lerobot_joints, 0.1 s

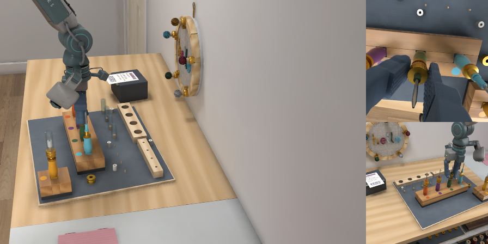R joints -24 34 116 0 30 -159, 476 194 133, 0 0 -100, 5 -100 0, 23. Torso joints 249. Base. Camera 625 -1000 822, 11 86 -51, 99 -10 4
{"j1.pos": -23.6, "j2.pos": 34.5, "j3.pos": 115.5, "j4.pos": -0.4, "j5.pos": 29.9, "j6.pos": -159.0, "grip.pos": 26, "t1.pos": 248.8, "forward.pos": 0.0, "left.pos": 0.0, "turn_left.pos": 0.0}

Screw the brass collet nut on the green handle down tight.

{"j1.pos": -23.9, "j2.pos": 34.2, "j3.pos": 116.2, "j4.pos": 0.2, "j5.pos": 29.6, "j6.pos": -135.0, "grip.pos": 0, "t1.pos": 248.8, "forward.pos": 0.0, "left.pos": 0.2, "turn_left.pos": 0.0}
